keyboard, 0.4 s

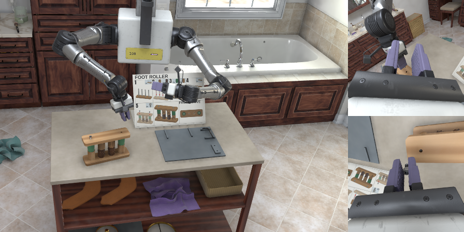R -145 1052 1591, 24 97 -3, -86 20 -48, 12. L -11 895 1635, -97 -1 26, 22 50 84, 26. Base. Camera 1281, 5 54 84, 100 -9 0

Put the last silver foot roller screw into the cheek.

R> a12 f44 s8 i2 q1 j11 x12
